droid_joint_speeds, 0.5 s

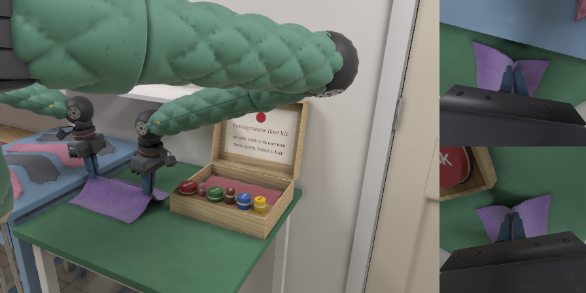R joints 82 28 -113 109 -107 59 -4, 632 24 822, 0 14 -99, -100 -1 0, 6. L joints 66 56 -94 115 -110 67 -28, 634 241 823, 0 -13 -99, 100 1 0, 6. Torso joints 774. Base. Camera -117 -612 1337, 82 44 -37, 47 -88 1

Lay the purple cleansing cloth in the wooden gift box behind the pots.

[0.18, 0.07, 0.09, 0.17, 0.15, 0.13, 0.02, 0.94, 0.17, 0.07, 0.07, 0.17, 0.14, 0.15, 0.05, 0.93, 0.000, 0.000, 0.000, 0.000]
